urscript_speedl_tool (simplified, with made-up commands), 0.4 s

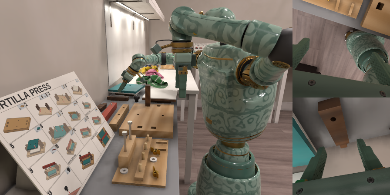R -160 322 1266, -55 83 7, -14 -1 -99, 56. L 113 173 673, 1 100 0, 5 0 100, 110. Base. Camera 397, 0 29 96, 100 1 0

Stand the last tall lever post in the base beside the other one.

right: speedl(in_tool([-0.002, -0.003, 0.001, 0.00, -0.03, 0.00]), a=5)
right: rq_move(125)
left: speedl(in_tool([0.000, 0.000, 0.000, 0.00, 0.00, 0.00]), a=5)
left: rq_move(0)
set_base([0.000, 0.000, 0.000])
